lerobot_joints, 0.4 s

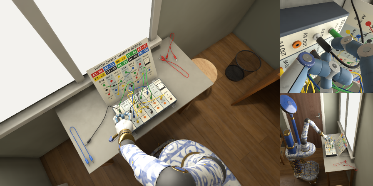R joints -66 31 -29 130 -87 28 147, 492 154 85, 67 -28 -68, 63 -26 73, 26, tips 0 28 102, 15 8 146, -15 8 147. Torso joints 458. Base. Camera 262 213 995, 30 -22 -93, -57 -82 1
{"j1.pos": -66.0, "j2.pos": 30.5, "j3.pos": -28.9, "j4.pos": 129.6, "j5.pos": -87.0, "j6.pos": 27.7, "j7.pos": 146.9, "grip.pos": 18, "thumb_x.pos": 0.0, "thumb_y.pos": 28.1, "thumb_z.pos": 102.1, "index_x.pos": 15.2, "index_y.pos": 8.4, "index_z.pos": 146.2, "middle_x.pos": -15.5, "middle_y.pos": 8.2, "middle_z.pos": 146.8, "t1.pos": 458.0, "forward.pos": 0.0, "left.pos": 0.0, "turn_left.pos": 0.0}

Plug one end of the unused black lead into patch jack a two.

{"j1.pos": -66.1, "j2.pos": 29.1, "j3.pos": -28.7, "j4.pos": 129.8, "j5.pos": -85.3, "j6.pos": 28.4, "j7.pos": 144.5, "grip.pos": 18, "thumb_x.pos": 0.0, "thumb_y.pos": 28.5, "thumb_z.pos": 101.8, "index_x.pos": 15.5, "index_y.pos": 8.3, "index_z.pos": 146.1, "middle_x.pos": -15.3, "middle_y.pos": 8.2, "middle_z.pos": 146.8, "t1.pos": 457.9, "forward.pos": 0.0, "left.pos": 0.0, "turn_left.pos": 0.0}
